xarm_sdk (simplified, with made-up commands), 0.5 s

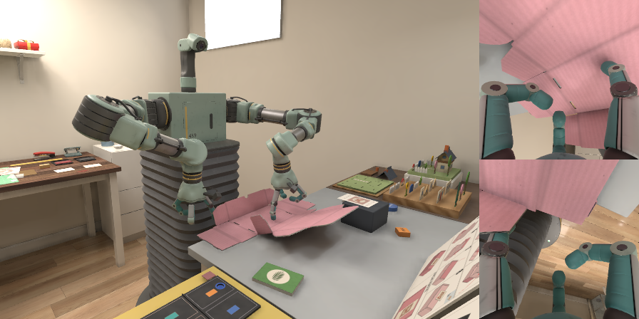R 306 -193 824, -9 3 -100, -15 -99 -2, 63, tips 0 -82 147, 16 9 109, -17 9 108. L 447 128 836, 0 24 -97, -1 -97 -24, 61, tips 0 78 147, 17 -9 108, -16 -9 108. Base. Camera 1033 -678 1236, -70 67 -22, 69 72 1
right.set_servo_cartesian([305.7, -192.6, 824.0, -179.1, 5.2, -8.3])
right.set_gripper_position(379)
right.move_thumb(0.0, -81.7, 146.6)
right.move_index(16.0, 9.3, 108.6)
right.move_middle(-16.6, 9.0, 108.1)
left.set_servo_cartesian([447.1, 128.1, 835.8, -166.0, -0.1, -0.9])
left.set_gripper_position(367)
left.move_thumb(0.0, 78.4, 146.7)
left.move_index(16.6, -9.3, 108.1)
left.move_middle(-16.2, -9.3, 108.2)
base.move(0.0, 0.0, 0.0)

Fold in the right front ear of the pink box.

right.set_servo_cartesian([370.5, -139.1, 827.3, -179.4, 9.6, -7.2])
right.move_thumb(0.0, -82.1, 146.6)
right.move_index(15.8, 9.3, 108.5)
right.move_middle(-16.7, 9.1, 108.0)
left.set_servo_cartesian([447.7, 130.6, 822.7, -162.0, -0.2, 0.5])
left.set_gripper_position(385)
left.move_thumb(0.0, 83.2, 145.6)
left.move_index(16.7, -9.3, 108.0)
left.move_middle(-16.2, -9.4, 108.1)
